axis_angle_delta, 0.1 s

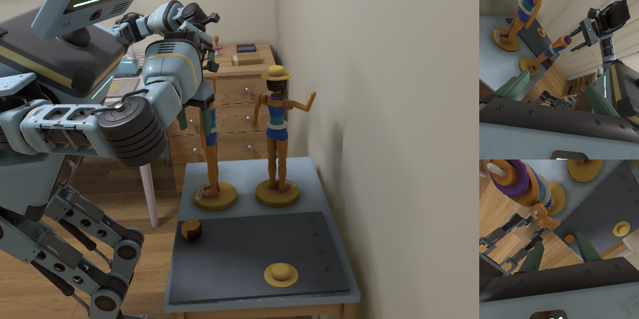R 423 -86 287, 3 8 -100, 89 -46 -1, 63. L 387 261 365, 9 -90 -43, -71 -36 60, 110. Base. Camera 595 -1066 741, -6 87 -49, 100 4 -5

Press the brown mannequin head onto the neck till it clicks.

right position: -0.8 -3.4 -3.7; rotation: -0.60 0.22 -0.77 3.2
left position: 0.0 0.0 0.0
base: 0.0 0.0 0.0
